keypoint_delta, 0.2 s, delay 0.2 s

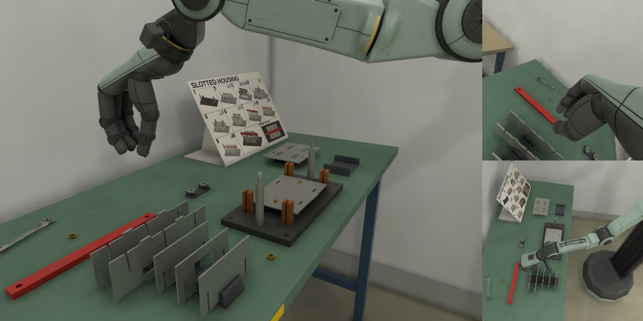R -181 160 544, -5 100 2, -91 -5 41, 18, tips 19 37 149, 27 74 150, 5 74 150, -17 75 146. Base. Camera 390, -1 33 94, 100 2 0

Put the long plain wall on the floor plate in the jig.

R500534500t500500500 B500500500
